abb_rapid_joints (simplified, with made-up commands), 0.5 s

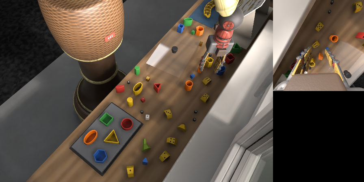R joints -22 43 31 74 -1 32 65, 619 241 873, -1 -1 -100, -67 -74 1, 53. Torso joints 372. Base. Camera 859 -409 1684, -39 34 -85, 68 74 -2
MoveAbsJ [-22.3,43.3,31.5,73.7,-0.6,31.8,65.0], v10, fine, tool0;
g_MoveTo 53.5;
Set_torso [372.3];
Set_base [0.0,0.0,0.0];

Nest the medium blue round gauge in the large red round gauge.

MoveAbsJ [-29.0,53.5,26.6,62.3,-0.3,37.4,65.4], v300, fine, tool0;
